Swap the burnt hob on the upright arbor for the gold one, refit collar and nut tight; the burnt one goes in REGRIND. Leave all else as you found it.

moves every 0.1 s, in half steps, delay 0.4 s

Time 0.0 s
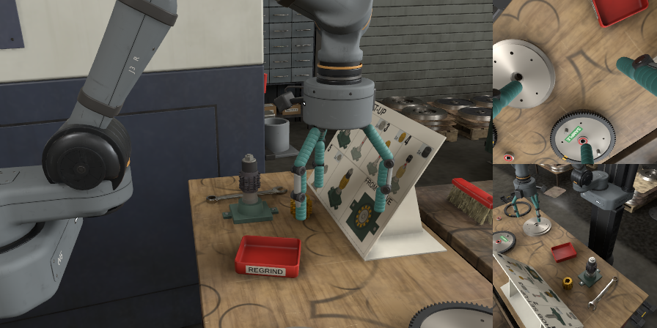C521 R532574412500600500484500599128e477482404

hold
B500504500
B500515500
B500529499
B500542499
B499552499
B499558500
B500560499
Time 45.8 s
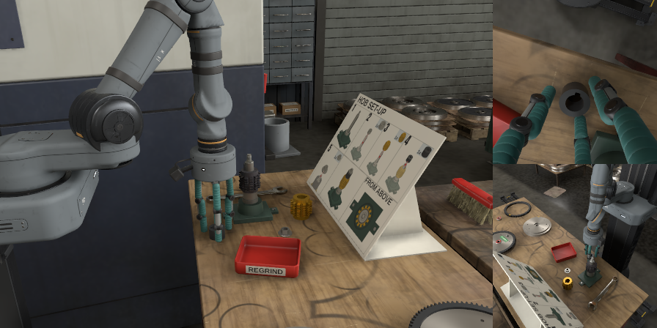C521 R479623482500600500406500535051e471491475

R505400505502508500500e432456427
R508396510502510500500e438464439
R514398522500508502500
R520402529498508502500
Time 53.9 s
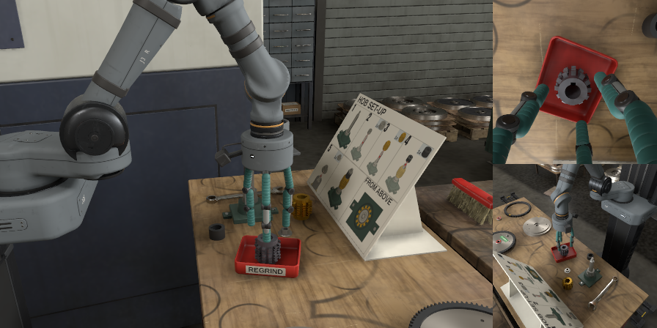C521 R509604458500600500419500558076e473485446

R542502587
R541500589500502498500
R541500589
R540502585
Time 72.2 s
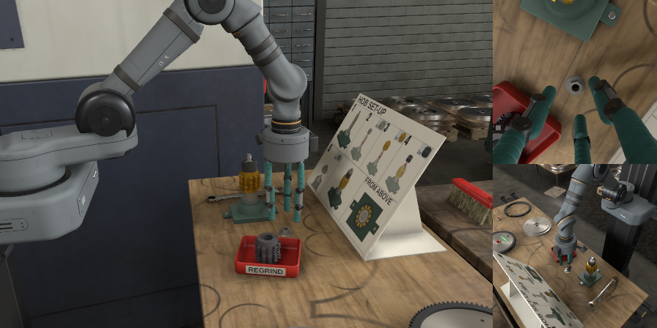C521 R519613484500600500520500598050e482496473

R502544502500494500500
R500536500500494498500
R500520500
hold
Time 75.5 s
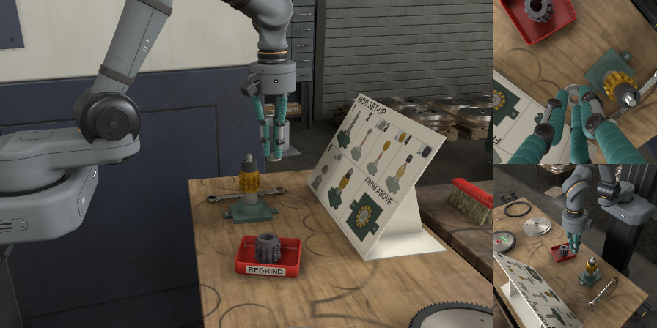C521 R511576495500600500404500473017e462481467

R475522529500434500500
R489528514502466502500
R497526505502486502500
R500520500
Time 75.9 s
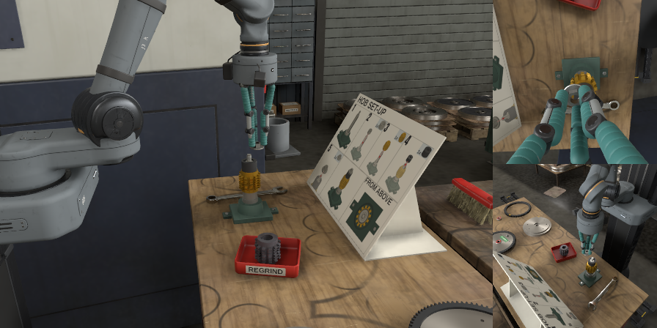C521 R501576507500600500449500414017e458481472

R500516500
R500514500
R500510498
R500504500
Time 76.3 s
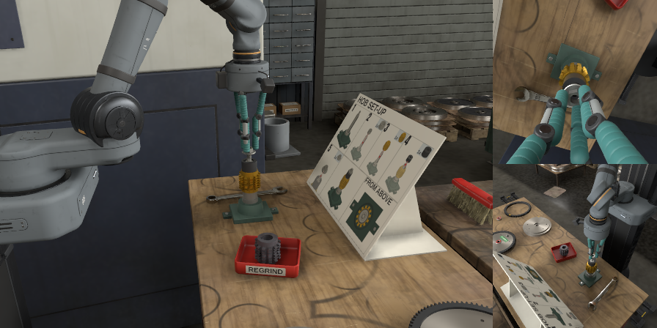C521 R498581510499600500472500404017e460482474

hold
hold
R500504500500548500500
R500504500500598500500
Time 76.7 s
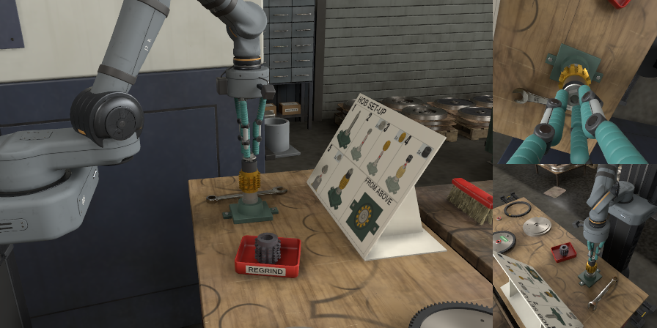C521 R498584509500600500472500404017e460483474

R500504500500614500500
R500504500500616500500
R500504500500616500500e492496517
R500504500500616500500
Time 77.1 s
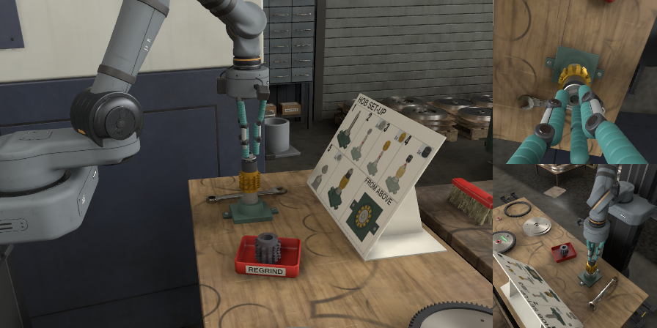C521 R498584509500600500440500420017e460482474

R500504500500616500500
R500504500500616500500
R500504500500616500500
R500504500500616500500
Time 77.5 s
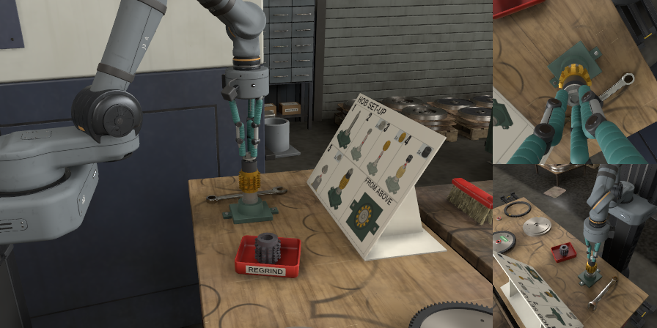C521 R498584509500600500400500494017e458481477

R500504500500616500500
R500504500500618500500
R500504500500618500500
R500504500502616500500
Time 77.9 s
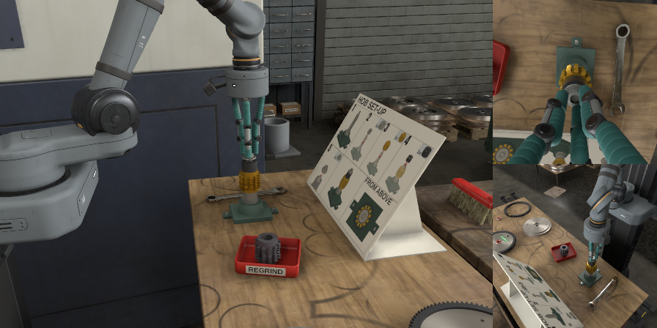C521 R498584509500600500431500573017e457481479

R500504500502616500500
R500504500500616500500
R500504500500616500500
R500504500500616500500
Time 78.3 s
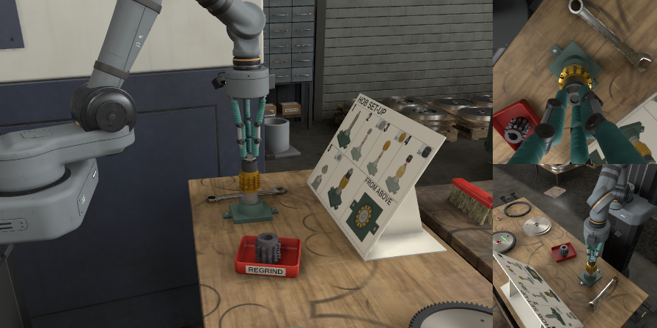C521 R499584510500600500512500599017e456481482

R500504500500616500500
R500504500500616500500
R500504500500618500500
R500504500500618500500
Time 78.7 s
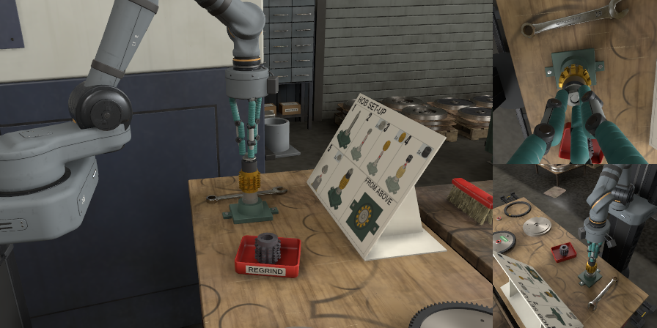C521 R499584510500600500583500555017e454481484

R500504500500616500500
R500504500500608500500
R500504498500568500500
R500504498500524500500
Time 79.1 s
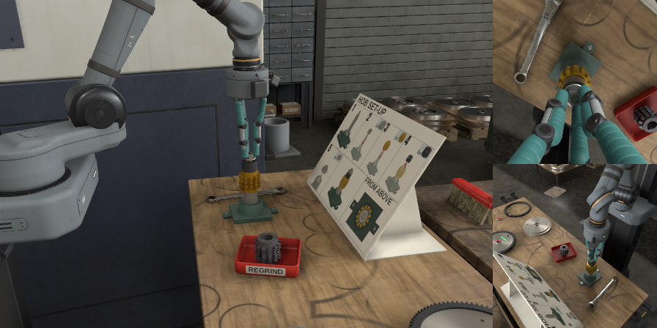C521 R499584510500600500596500471017e452482486

hold
R500504500500502500500
hold
hold
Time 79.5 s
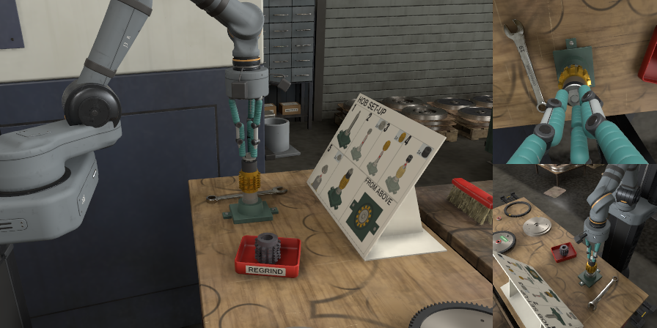C521 R499584510500600500569500428017e451482487

R500504498500500500512
hold
hold
R500500500
hold
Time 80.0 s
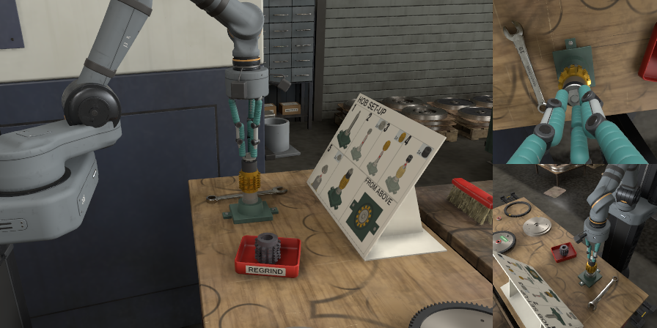C521 R499584510500600500569500427017e451482487

hold
R500500500500492500500
R500500500500452500500
R500500500500408500500
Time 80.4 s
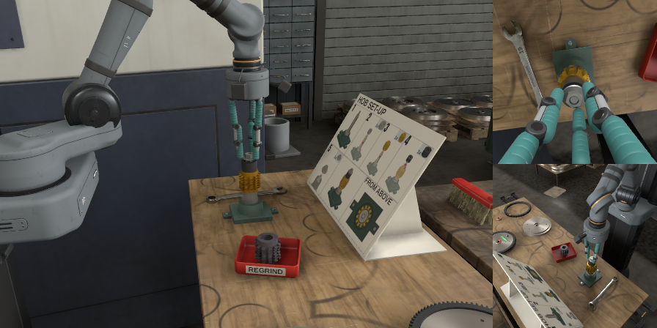C521 R499584509500600500569500427029e451483487

R500500500500390500500
R500500500500388500500
R500500500500386502500
R500500500500386502500
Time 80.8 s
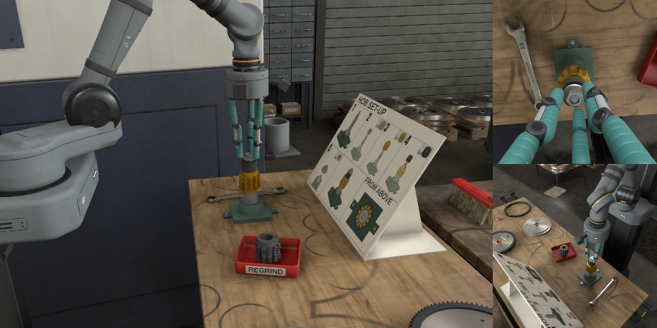C521 R498584509500600500585500447029e452482487

R500500500500384500500
R500500500500386500500
R500500500500386500500
R500500500500384502500
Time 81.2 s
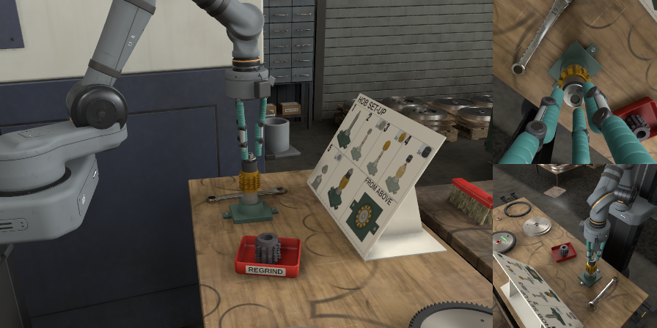C521 R498584510500600500595500530029e454482485

R500500500500384502500
R500500500502386500500
R500500500502386500500
R500500500500386500500
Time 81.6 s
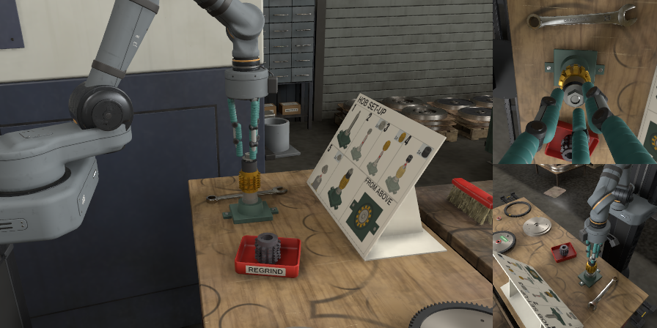C521 R498584510500600499538500592029e455481482

R502500500500388502500
R502500500500386502500
R500500500500386500500
R498500500500386500500
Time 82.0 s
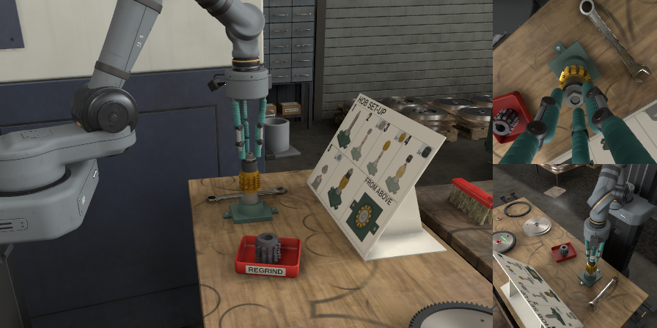C521 R498584509500600500453500588029e457481479

R498500500500386500500
R500500500500386500500
R502500500500386502500
R500500500500384502500
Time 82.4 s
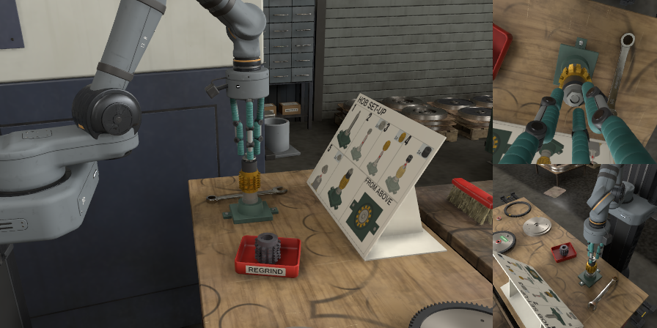C521 R498584509500600500402500521029e458481477

R500500500500384500500
R500498500500394500478
R500500500500436500500
R500502500500478500500
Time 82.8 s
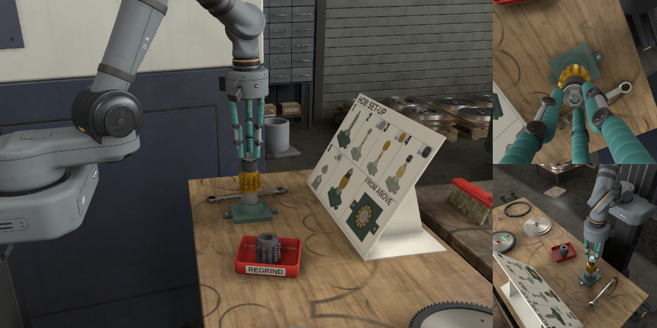C521 R498584509500600500421500439029e460482475

hold
R500500500
hold
hold
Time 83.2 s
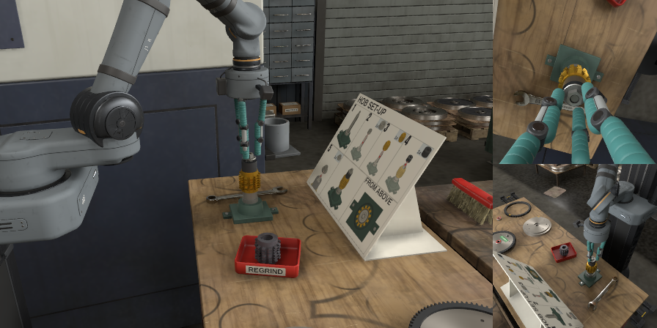C521 R498584509500600500471500404021e461483474

hold
R500500500500508500500
R500500500500548500500
R500500500500592500500
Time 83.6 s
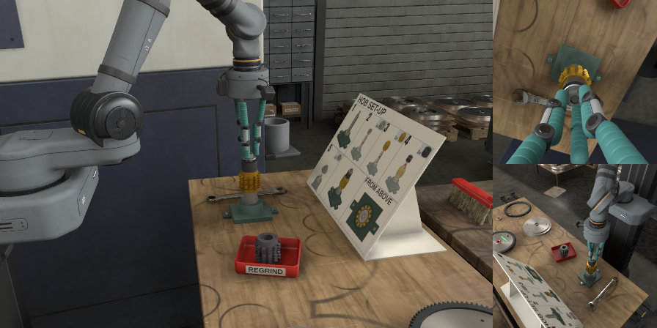C521 R498584509500600500471500404017e461483474

R500500500500610500500
R500500500500614500500e491496512
R500500500500614500500
R500500500500614500500
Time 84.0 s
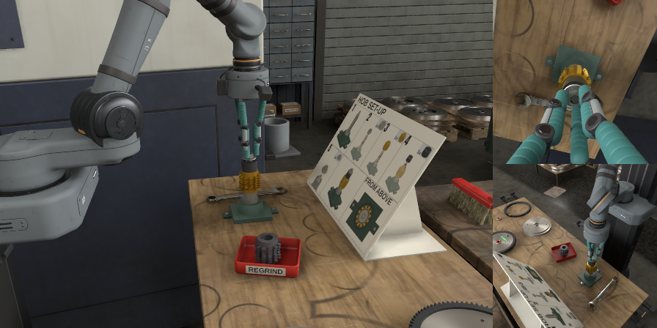C521 R498584509500600500448500415017e460482475

R500500500500614500500
R500500500500614500500
R500500500500614500500
R500500500500616500500
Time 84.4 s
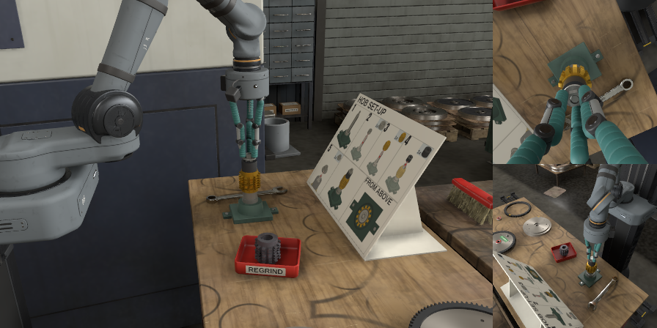C521 R499584509500600500401500484017e459482477

R500500500500616498500
R500500500500614498500
R500500500500614500500
R500500500500614500500
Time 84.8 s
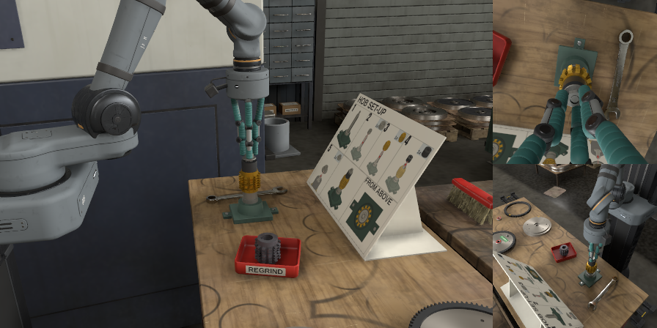C521 R499584509500600500424500566017e458482479

R500500500500616500500
R500500500500616500500
R500500500500614498500
R500500500500614498500
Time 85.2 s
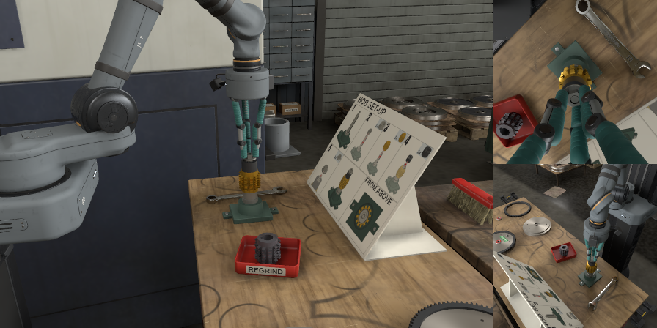C521 R499584510500600500501500600017e456481482

R500500500500614500500
R500500500500616500500
R500500500500614500500
R500500500500614500500
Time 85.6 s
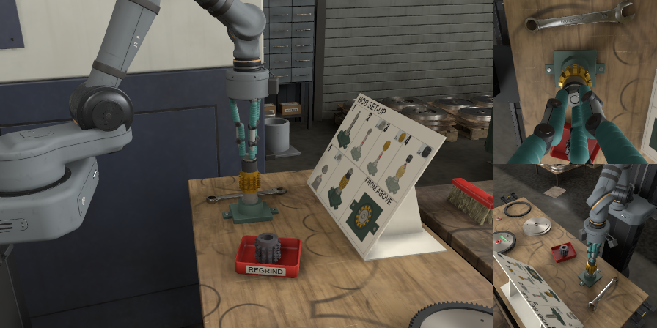C521 R499584510500600500578500563017e454482484

R500500500500614500500
R500500500500606500500
R500500500500566500500
R500500498500524500500
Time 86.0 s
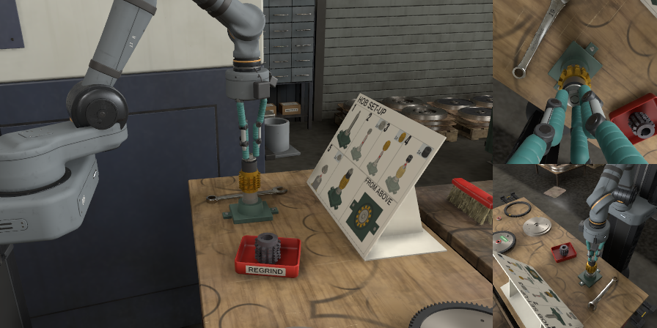C521 R499585510500600500598500481017e453482486

hold
hold
R500500500500500500512
hold
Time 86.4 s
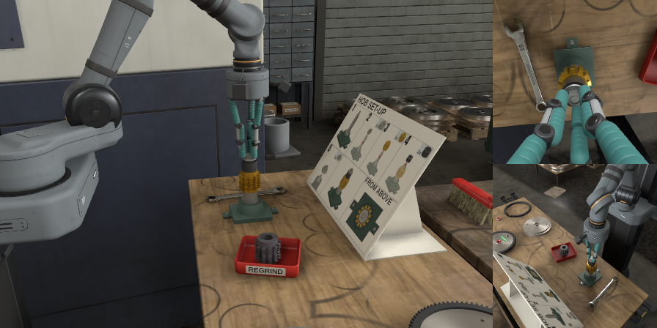C521 R499585510500600500569500427017e452483487

hold
hold
R500500500500492500500
R500500500500452500500
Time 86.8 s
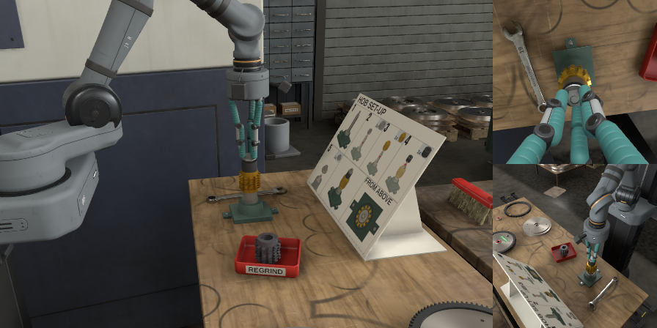C521 R499585509500600500568500427022e452483487

R500500500500408500500
R500500500500388500500
R500498500500386500500
R500498500500386500500
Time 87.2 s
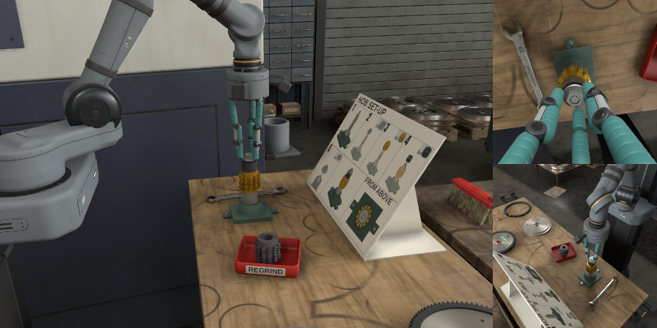C521 R499585509500600500574500432029e452483487

R500500500500386500500
R500502500500384500500
R500500500500386500500
R500500500500386502500
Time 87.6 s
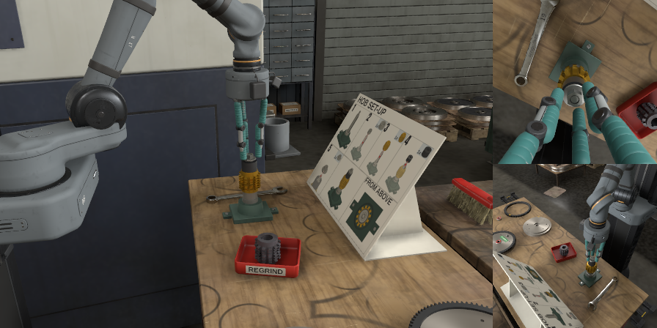C521 R499584510500600500600500509029e453482485

R500500500500386502500
R500500500502386500500
R500500498502386500500
R500500498500386500500
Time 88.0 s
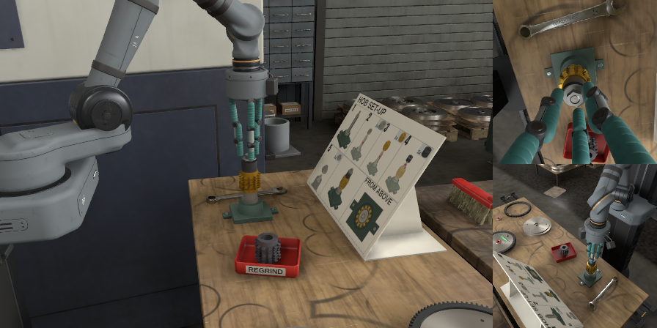C521 R498584510501600499557500582029e455481483

R500500500500386502500
R500500502500386502500
R502500500500384500500
R500500500500386500500
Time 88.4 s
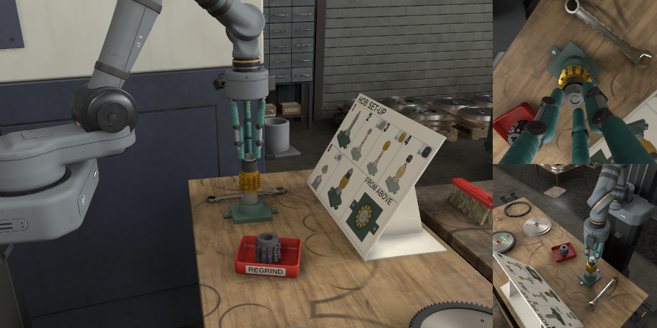C521 R498584509500600500474500596029e457481480

R500500500500386500500
R500500500500386500500
R500500500500386502500
R500500500500386502500
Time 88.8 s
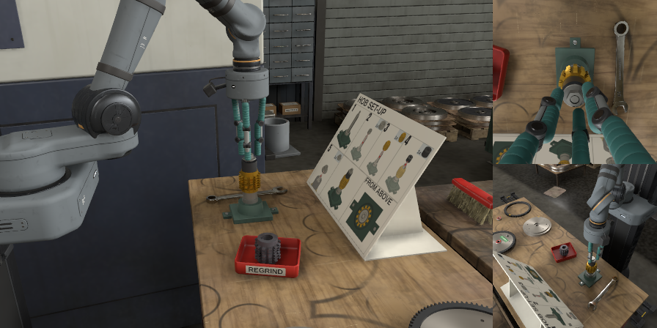C521 R499584509500600500409500542029e458482477

R500500500500386500500
R500500500500386500500
R500500500500392500478
R500500500500434500500
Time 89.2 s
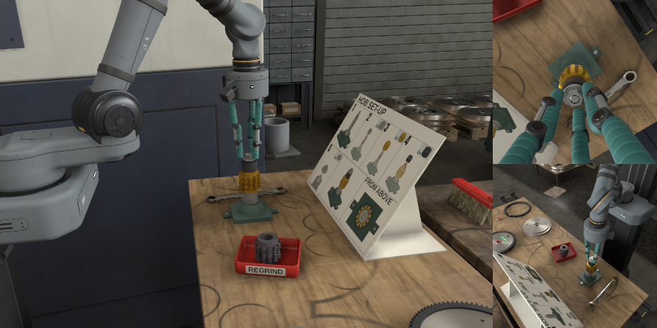C521 R498584509500600500410500457029e460482475

R500500500500478500500
hold
hold
hold
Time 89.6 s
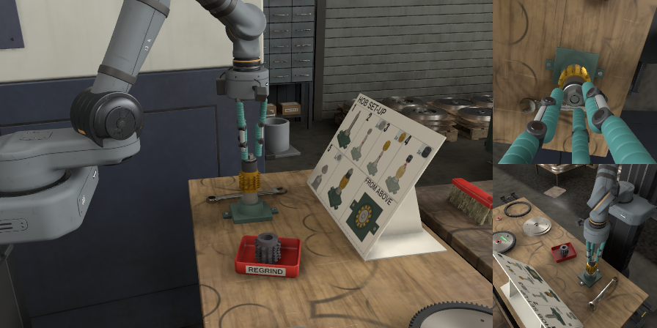C521 R498584509500600500468500405027e461483474

R500500500
hold
R500500500500508500500
R500500500500548500500e494496509
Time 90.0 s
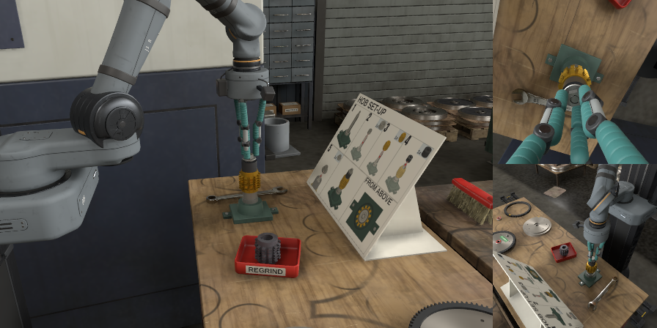C521 R498584509500600500472500404018e461483474

R500500500500592500500
R500500500500610500500
R500500500500614500500
R500500500500614500500
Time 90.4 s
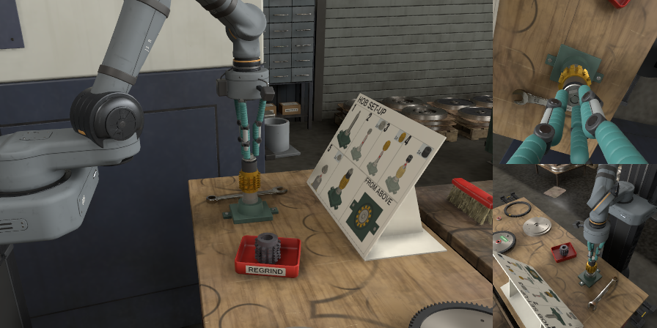C521 R498584509500600500465500406017e460483475

R500500500500616500500
R500500500500616500500
R500500500500616500500
R500500500500614500500
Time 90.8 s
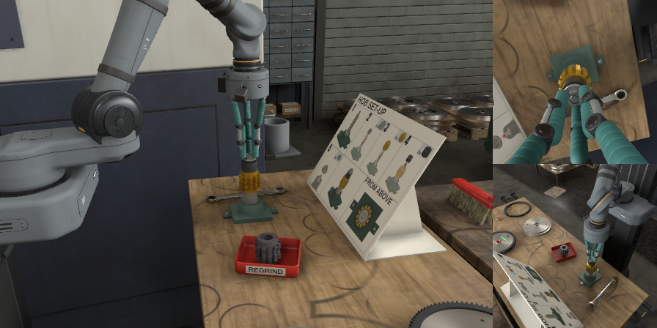C521 R498585509500600500407500463017e459482477

R500500500500614498500
R500500500500614498500
R500500500500614500500
R500500500500614500500
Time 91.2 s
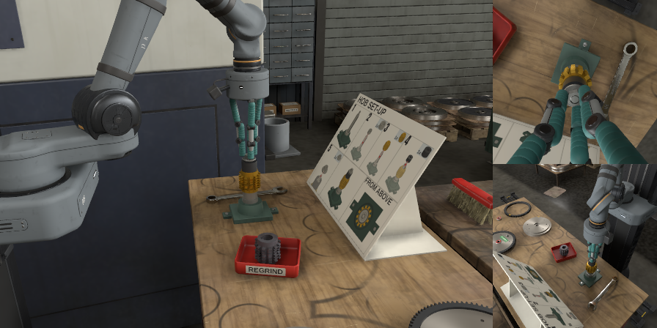C521 R499585509500600500412500548017e458482479

R500500500500614500500
R500500500500614500500
R500500500500614500500
R500500500500614500500
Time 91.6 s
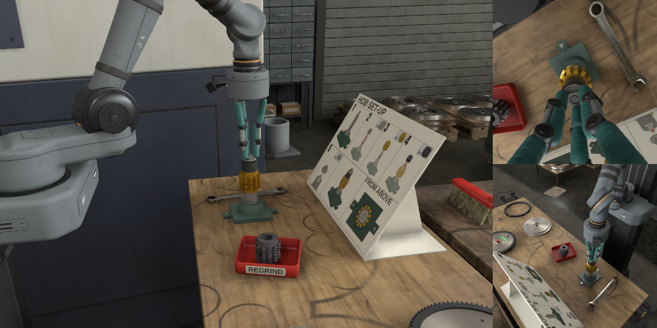C521 R499585510500600500480500598017e456482481

R500500500500614498500
R500500500500614498500
R500500500500616500500
R500500500500616500500
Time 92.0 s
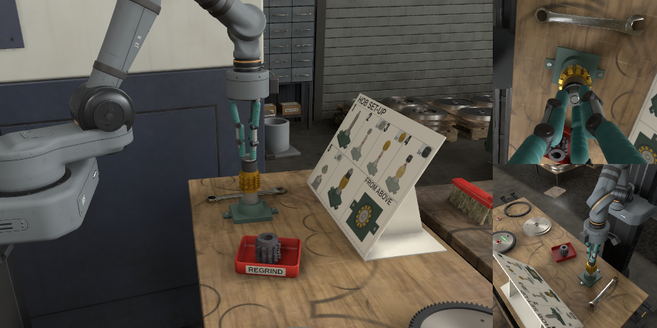C521 R499585510499600500562500578017e455482483

R500500500500614500500
R500500500500614500500
R500500500500606500500
R500500500500566500500
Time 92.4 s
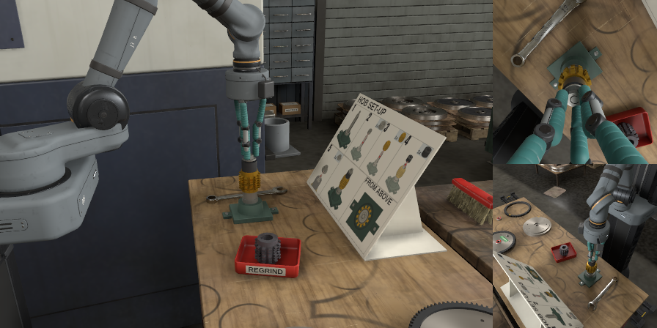C521 R499585510500600500600500502017e453482486

R500500500500524500500
hold
hold
R500500498500500500512
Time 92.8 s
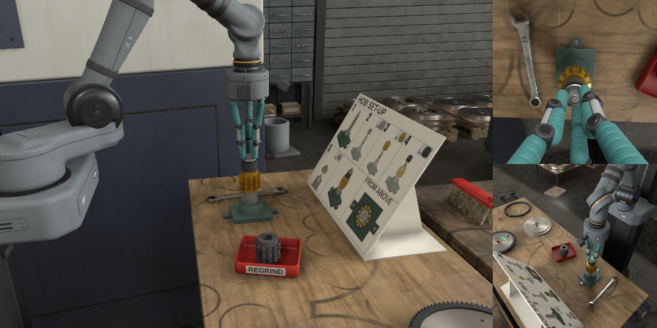C521 R499585510500600500572500430017e452483487

hold
hold
hold
R500500502500474500500
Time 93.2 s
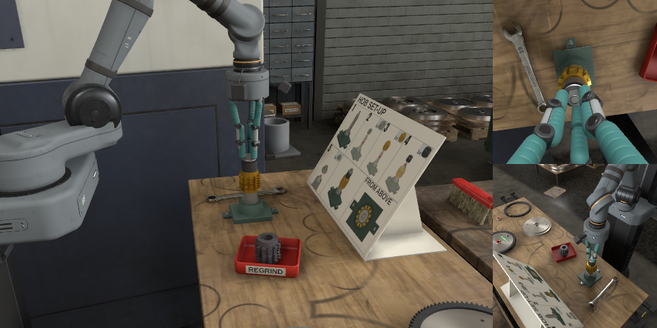C521 R499585510500600500569500427017e452483487

R500500502500428500500
R500500500500396500500
R500500498500386500500
R500500500500384500500
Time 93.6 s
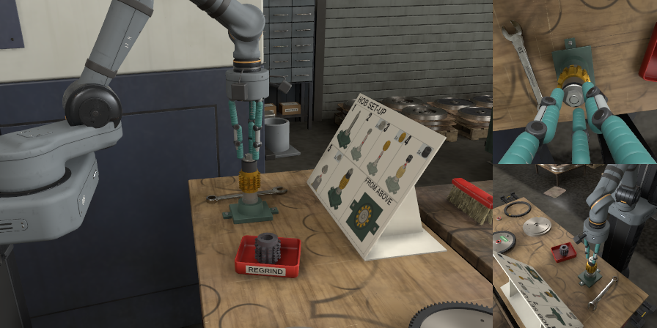C521 R499585509500600500570500429029e452483487

R500500500500386500500
R500500500500386500500
R500500500500386500500
R500500500500384502500
